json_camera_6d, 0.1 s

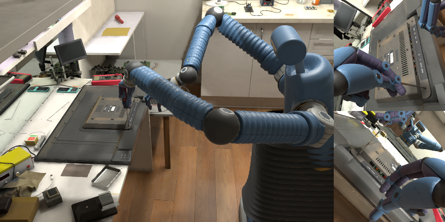R -57 -16 1696, -32 81 49, -95 -25 -19, 35, tips 15 17 144, 24 66 142, 7 66 142, -8 32 70. L -181 -23 1550, -13 88 46, 38 47 -80, 0, tips 16 -50 142, 23 -36 140, 5 -46 142, -9 -36 58. Camera 952, -3 -85 -52
{"right": {"position": [-0.057, -0.016, 1.696], "rotation": [0.035, 0.522, -0.852, -0.947, -0.254, -0.195], "gripper": 0.035, "thumb": [0.015, 0.017, 0.144], "index": [0.024, 0.066, 0.142], "middle": [0.007, 0.066, 0.142], "ring": [-0.008, 0.032, 0.070]}, "left": {"position": [-0.181, -0.023, 1.550], "rotation": [0.915, -0.076, 0.397, 0.384, 0.469, -0.796], "gripper": 0.000, "thumb": [0.016, -0.050, 0.142], "index": [0.023, -0.036, 0.140], "middle": [0.005, -0.046, 0.142], "ring": [-0.009, -0.036, 0.058]}}

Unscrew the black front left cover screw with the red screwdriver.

{"right": {"position": [-0.057, -0.016, 1.696], "rotation": [0.035, 0.522, -0.852, -0.948, -0.254, -0.194], "gripper": 0.035, "thumb": [0.015, 0.017, 0.144], "index": [0.024, 0.066, 0.142], "middle": [0.007, 0.066, 0.142], "ring": [-0.008, 0.031, 0.070]}, "left": {"position": [-0.173, -0.021, 1.555], "rotation": [0.725, -0.222, 0.652, 0.683, 0.354, -0.639], "gripper": 0.000, "thumb": [0.018, -0.075, 0.134], "index": [0.018, -0.028, 0.135], "middle": [0.004, -0.026, 0.132], "ring": [-0.009, -0.036, 0.058]}}
